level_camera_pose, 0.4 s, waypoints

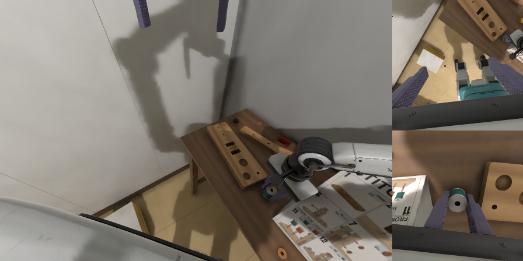R 275 522 172, 0 100 0, -31 1 95, 35. L -26 38 293, 0 100 0, 97 0 -26, 128. Base. Head 15 47. Camera 556, 0 73 68, 100 0 0
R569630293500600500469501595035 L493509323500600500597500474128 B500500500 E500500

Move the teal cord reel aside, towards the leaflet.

R569633293500600500469500595025
